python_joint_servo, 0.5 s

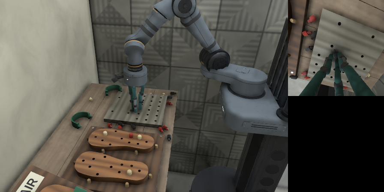R joints 23 -44 29 110 -13 48 127, 531 58 23, 0 -1 -100, 88 -48 0, 21. Torso joints 693. Camera 340 926 648, 15 -83 -54, -98 -17 0
arm.servo_j([0.408, -0.765, 0.506, 1.919, -0.226, 0.841, 2.213])
arm.gripper.move(0.021)
torso.move(0.693)

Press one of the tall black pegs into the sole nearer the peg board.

arm.servo_j([0.337, -0.744, 0.469, 1.843, -0.328, 1.012, 2.156])
arm.gripper.move(0.017)
